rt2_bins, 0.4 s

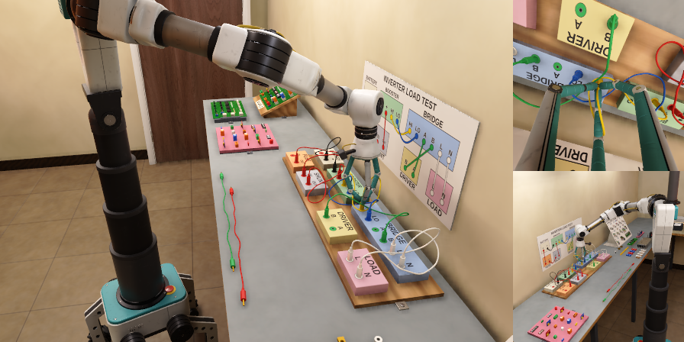R 618 -464 76, 4 -6 -100, 48 87 -3, 2, tips 0 -8 198, 7 4 197, -6 3 198. Base. Camera -107 -1194 703, 40 79 -47, 89 -46 -2

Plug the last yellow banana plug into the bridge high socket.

0 129 128 132 128 128 128 212 128 118 130 138 134 131 119 134 130 128 128 128
